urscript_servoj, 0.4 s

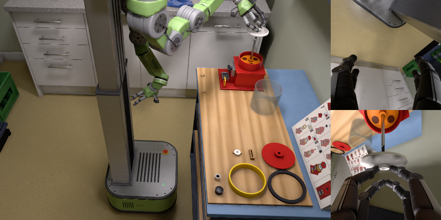R joints -55 36 49 22 -12 -119 25, 584 169 1199, 68 -41 -61, 52 86 0, 20, tips 18 -21 147, 18 15 147, -18 5 146, -18 -7 146. L joints -3 -42 39 30 147 66 -152, -2 258 611, -44 24 -87, -80 -55 25, 126, tips 18 74 147, 18 -74 147, -18 -74 147, -18 74 147. Torso joints 825. Base. Camera 176 -1187 1939, -2 71 -70, 100 4 1
servoj([-0.9535, 0.6357, 0.8529, 0.3786, -0.2179, -2.0816, 0.4297]) # right
rq_move(214) # right
set_thumb([0.018, -0.021, 0.147]) # right
set_index([0.018, 0.015, 0.147]) # right
set_middle([-0.018, 0.005, 0.146]) # right
set_ring([-0.018, -0.007, 0.146]) # right
servoj([-0.0514, -0.7282, 0.6843, 0.5293, 2.5623, 1.1482, -2.6568]) # left
rq_move(0) # left
set_thumb([0.018, 0.074, 0.147]) # left
set_index([0.018, -0.074, 0.147]) # left
set_middle([-0.018, -0.074, 0.147]) # left
set_ring([-0.018, 0.074, 0.147]) # left
set_torso([0.825])
set_base([0.000, 0.000, 0.0000])

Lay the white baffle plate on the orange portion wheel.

servoj([-0.9530, 0.6267, 0.8466, 0.3814, -0.2243, -2.0640, 0.4303]) # right
rq_move(244) # right
set_thumb([0.018, -0.014, 0.145]) # right
set_index([0.018, 0.005, 0.144]) # right
set_middle([-0.018, -0.003, 0.143]) # right
set_ring([-0.018, 0.001, 0.143]) # right
servoj([-0.0479, -0.7279, 0.6841, 0.5289, 2.5609, 1.1474, -2.6588]) # left
set_base([0.000, 0.000, 0.0002])
